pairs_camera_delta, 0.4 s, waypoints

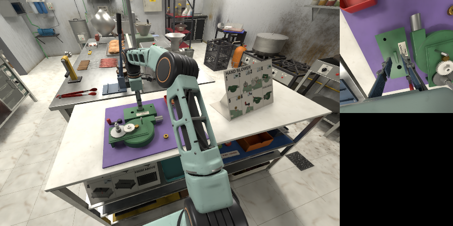R -180 -51 802, 0 75 66, 30 63 -71, 34. Base. Camera 589, 0 -75 -66

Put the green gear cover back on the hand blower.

position x=+1 y=+19 z=+18 rotation rx=+0.5 ry=+0.7 rz=+0.1 | base forward=+0 left=+0 turn_left=+0.0
